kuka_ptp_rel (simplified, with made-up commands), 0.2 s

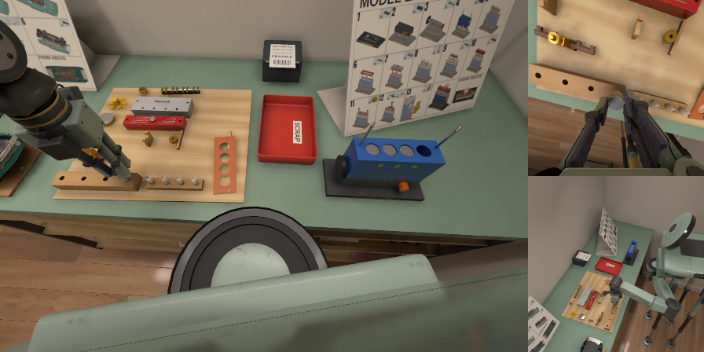R joints -110 103 69 123 67 100 -22, 485 265 82, 0 0 -100, 9 -100 0, 24. Torso joints 558. Base. Head -8 61. Camera 221 -9 449, 48 -7 -88, -15 -99 0

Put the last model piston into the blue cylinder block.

PTP_REL {A1 0.17, A2 1.01, A3 -1.48, A4 -1.24, A5 -1.50, A6 1.06, A7 0.31}
GRIP(0.0)
